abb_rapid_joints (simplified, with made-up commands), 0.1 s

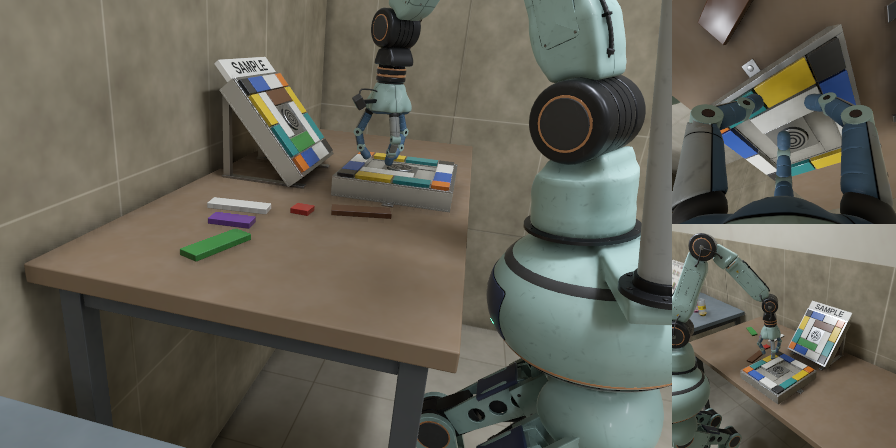R joints 38 10 122 9 41 16, 290 -241 93, 0 -1 -100, 49 -87 0, 54, tips 0 -35 147, 30 18 147, -31 17 147. Torso joints 214. Base. Camera 133 805 328, 22 -91 -36, -96 -26 6
MoveAbsJ [38.2,9.8,121.5,9.0,40.9,16.4], v10, fine, tool0;
g_MoveTo 54.1;
Set_thumb [0.0,-35.1,146.7];
Set_index [30.2,17.6,146.9];
Set_middle [-30.5,17.4,146.7];
Set_torso [213.6];
Set_base [0.0,0.0,0.0];

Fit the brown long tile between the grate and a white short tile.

MoveAbsJ [34.4,6.1,126.7,9.2,39.4,35.9], v300, fine, tool0;
g_MoveTo 54.4;
Set_thumb [0.0,-35.2,146.7];
Set_index [29.5,17.0,146.8];
Set_middle [-30.5,18.0,146.6];
Set_base [-0.2,-0.1,0.0];
